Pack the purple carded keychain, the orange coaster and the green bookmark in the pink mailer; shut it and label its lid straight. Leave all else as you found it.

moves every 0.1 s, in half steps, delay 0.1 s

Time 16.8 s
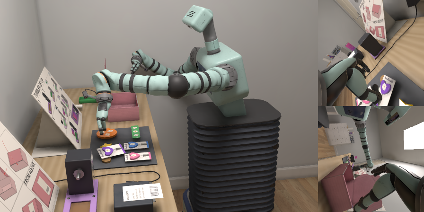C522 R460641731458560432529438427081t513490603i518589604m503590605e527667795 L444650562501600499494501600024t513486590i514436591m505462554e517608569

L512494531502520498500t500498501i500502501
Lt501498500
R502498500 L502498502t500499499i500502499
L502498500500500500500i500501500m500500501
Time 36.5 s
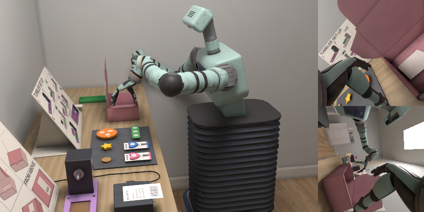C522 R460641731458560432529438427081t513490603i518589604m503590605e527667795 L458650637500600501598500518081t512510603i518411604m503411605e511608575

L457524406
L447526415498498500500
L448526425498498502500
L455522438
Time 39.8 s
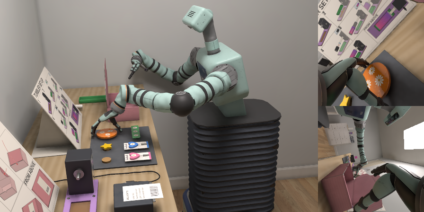C522 R460641731458560432529438427081t513490603i518589604m503590605e527667795 L440673608500600500598500521081t513521597i518402599m503401600e521624565

Lt500494504i500510505m500509505
Lt500490506i500512505m500512505
Lt500490505i500513503m500512503
Lt500491503m500510500
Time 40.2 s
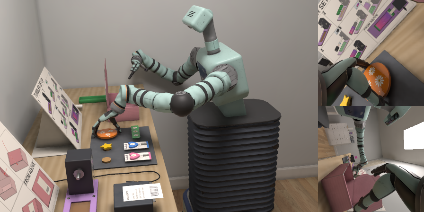C522 R460641731458560432529438427081t513490603i518589604m503590605e527667795 L440673608500600500598500521081t512515601i517411604m503410604e521624565

Lt500494502i500498500m500497500
Lt500488503i500498500m500496500
Lt501485504i500503501m500499500
Lt501488503i500507502m500503500
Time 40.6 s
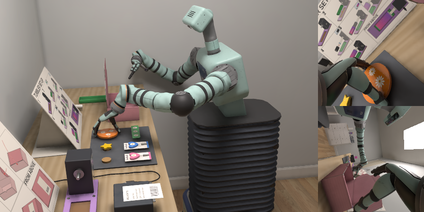C522 R460641731458560432529438427081t513490603i518589604m503590605e527667795 L440673609500600500598500521081t512513602i518411604m503412605e521624565

Lt501488504i499510503m500506501
hold
hold
hold
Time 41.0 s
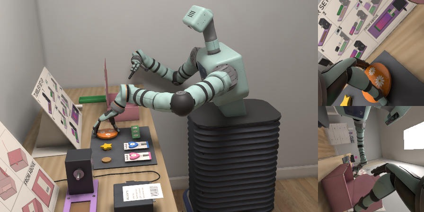C522 R460641731458560432529438427081t513490603i518589604m503590605e527667795 L440672608500600500598500521081t513512602i518411604m503413605e521624565

L502480500
L502458500
L506434504t499489503i500508502m501505500
L513420509t500491502i500504501m500503500
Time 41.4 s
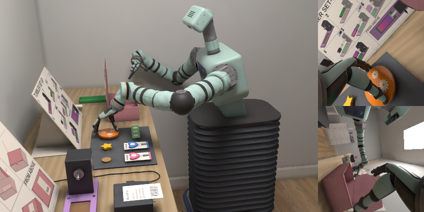C522 R460641731458560432529438427081t513490603i518589604m503590605e527667795 L440668608500600500598500521073t513503605i517418606m503416606e521622565

L525414525500504500500t500504499i501497499m500500499
L530432532500508500500i501495499
L517466519t500503500i500498500m500501500
L506490504t500502499i500500499
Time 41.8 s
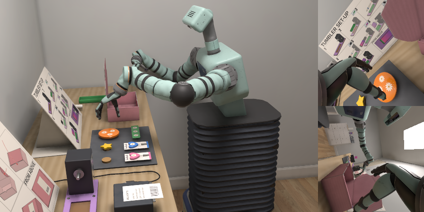C522 R460641731458560432529438427081t513490603i518589604m503590605e527667795 L444653613500600499598500518071t513501606i518418606m503418605e521614565

Li500500499m500501500
Lt500496501i500502500m500502500
L502496500t500491501i500503500m500503500
Lt500500499i500495498m501500500
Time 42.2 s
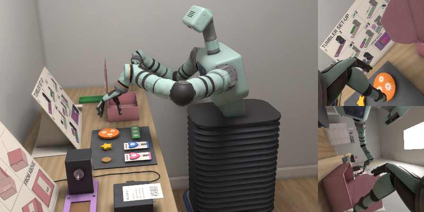C522 R460641731458560432529438427081t513490603i518589604m503590605e527667795 L445652614500600500598500518069t513502605i517421607m503419605e521614565

Li500494498m500499500
Lt500507499i500493498m500496500
Lt500511498i501490497m500491500
Lt500514496i501485494m500486497
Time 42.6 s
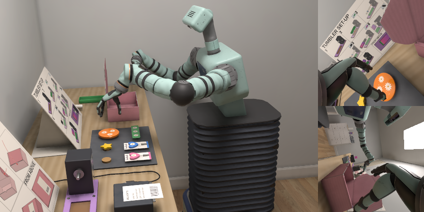C522 R460641731458560432529438427081t513490603i518589604m503590605e527667795 L445651614500600500598500518069t513502605i517421607m504419605e521613565

Lt500515494i500482492m500485495
Li500487493m500490495
Li500492495
hold
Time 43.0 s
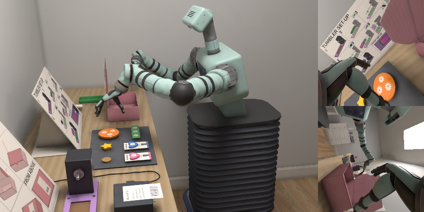C522 R460641731458560432529438427081t513490603i518589604m503590605e527667795 L445652614500600500598500518081t513518600i518405602m504403601e521613565

hold
hold
L500508496500500502500
L497524490500498504500
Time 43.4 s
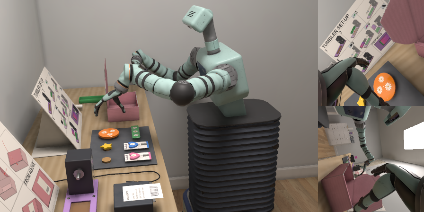C522 R460641731458560432529438427081t513490603i518589604m503590605e527667795 L445652614500600500598500518081t513519599i518402599m504401600e521613565

L495534484500496504500
L493540482500496504500
L493542484498498504500
L495544488498498504500
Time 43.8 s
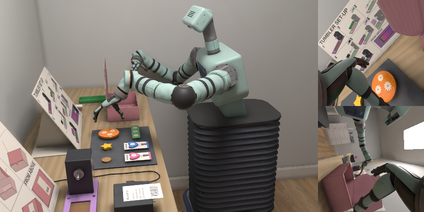C522 R460641731458560432529438427081t513490603i518589604m503590605e527667795 L443659611497600500598503520081t513519599i518402599m504401600e522618564

L498544492
L500544496
L500540498
L502530500
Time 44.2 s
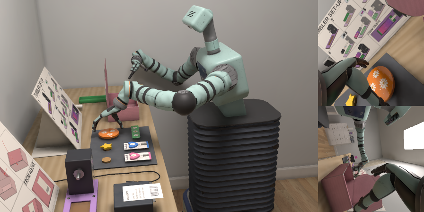C522 R460641731458560432529438427081t513490603i518589604m503590605e527667795 L442669609496600499598504521081t513519599i518402599m504401600e523623564

L502516500
hold
hold
hold
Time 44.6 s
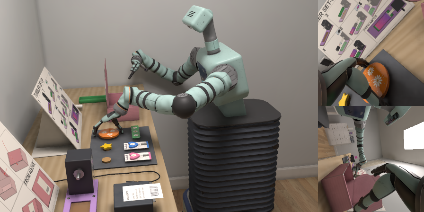C522 R460641731458560432529438427081t513490603i518589604m503590605e527667795 L442674609496600499598504521081t513519599i518402599m504401600e522626564

Lt500493504i500505504m500506504
L504498502500498502500t500488506i500511506m500511505
Lt500488505i500514505m500512504
L502496500t500487503i500513503m500511502
Lt501494502i500501501m500498500
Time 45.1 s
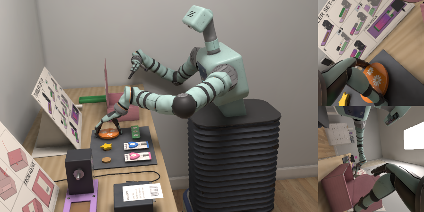C522 R460641731458560432529438427081t513490603i518589604m503590605e527667795 L442674609495600499598505521081t512514602i518410604m504411604e523626564

Lt500486504i500503502m500498500
Lt500479504i499510503m500502500
Lt501477504i499515503m500505500
Lt501478504i499517504m500507501
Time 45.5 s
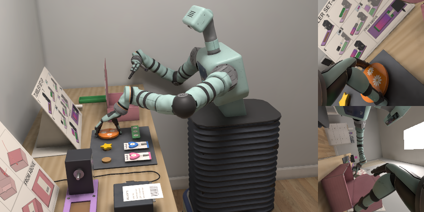C522 R460641731458560432529438427081t513490603i518589604m503590605e527667795 L442674609495600499598505521081t512511603i518409604m504411605e522626564

hold
hold
L502492500t501478504
L502486500
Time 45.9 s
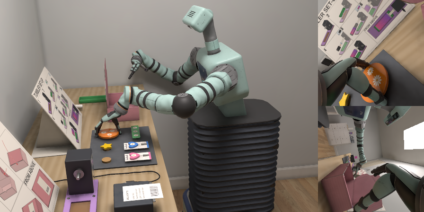C522 R460641731458560432529438427081t513490603i518589604m503590605e527667795 L442674609495600499598505521081t512510603i518410604m503411605e522626564

L502480498
L502478498
L502478500
L502480500
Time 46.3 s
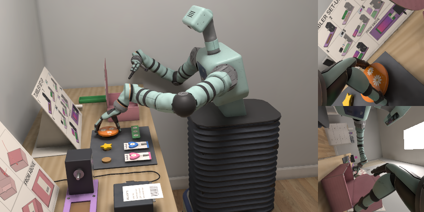C522 R460641731458560432529438427081t513490603i518589604m503590605e527667795 L442670609495600499598505521081t512510603i518410604m503411605e523624564

hold
hold
hold
L502478500
